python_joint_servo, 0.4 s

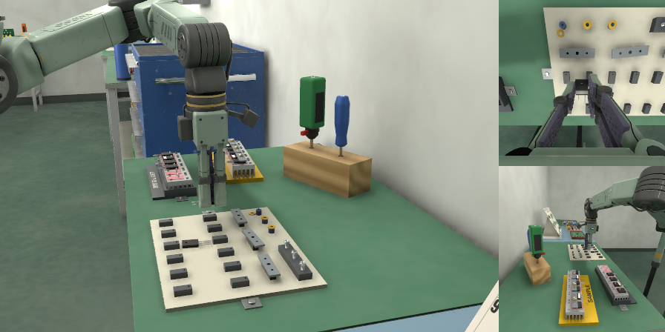R joints -42 107 89 122 76 81 -82, 606 -144 828, 1 0 -100, 3 -100 0, 19. Torso joints 596. Base. Camera 499 -941 1130, 20 93 -30, 98 -22 -1
arm.servo_j([-0.725, 1.862, 1.562, 2.137, 1.328, 1.422, -1.423])
arm.gripper.move(0.019)
torso.move(0.596)
base.move(0.000, 0.000, 0.000)

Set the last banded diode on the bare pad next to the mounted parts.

arm.servo_j([-1.007, 1.864, 1.488, 2.248, 1.289, 1.448, -1.264])
arm.gripper.move(0.012)
